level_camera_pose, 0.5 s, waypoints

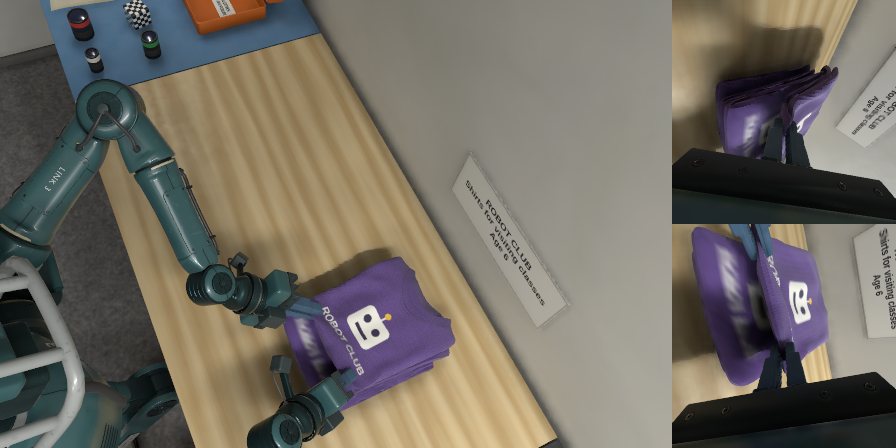R 116 1038 246, 55 61 57, 57 -77 27, 8. L 58 1036 364, 80 60 4, 57 -78 26, 6. Base. Camera 1134, 8 88 46, 100 -10 0
R529760312555561557557423527008 L514759341580560504557422526006 B500500500

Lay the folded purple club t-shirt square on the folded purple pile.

R523763309556560557557422526008 L508762338581559504556422526005
